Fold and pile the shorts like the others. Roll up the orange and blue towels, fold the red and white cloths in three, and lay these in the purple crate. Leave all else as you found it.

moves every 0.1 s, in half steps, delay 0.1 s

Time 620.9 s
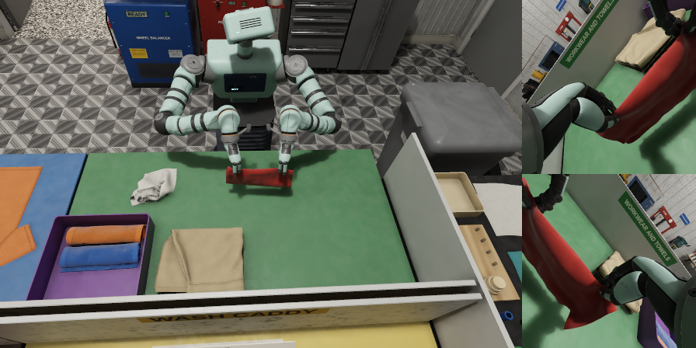C555 R485743426501600492519492402000t513536603i518547604m504546604e413729471 L529743429501600491506509599002t513466603i518452604m503450604e583739491

hold
R494486489496500500500 L495486491498500499500
R490474475493498501500 L490474480494498499500
R487466467491498500500 L485466471490498498500
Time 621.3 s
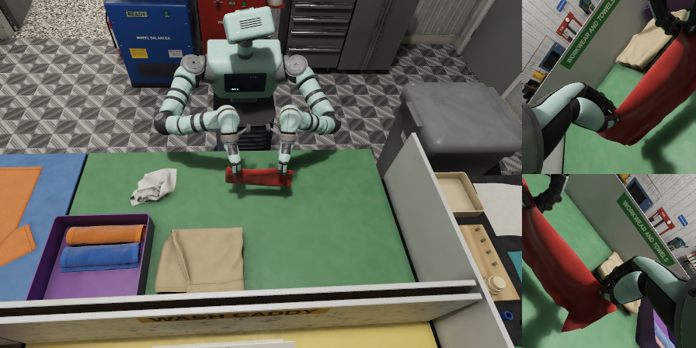C555 R485742425501600490519490402000t513536603i518547604m504546604e413729471 L529742428501600491506509599002t513466603i518452604m503450604e582739490

R484462464489498499500 L485462466489498499500
R482458458488498497500 L482456463487496499500t501494498
R482456454486496498500 L481454460486496498500
R481452451485496499500 L480452458485496499500
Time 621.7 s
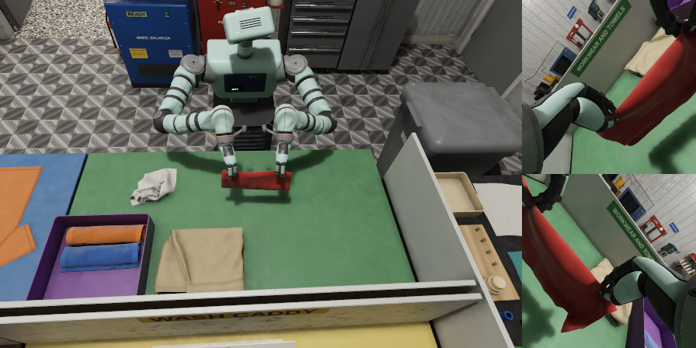C555 R481733414502598482521482404000t513536603i518547604m504546604e413726471 L525733418503598482503518598002t513466603i518452604m503450604e577734486

R481450451486496498500 L481452456485496499500
R480450449486498498500 L479450455485498499500
R480452449483498499500 L479450455484498497500
R481452451483496499500 L481452456484496497500
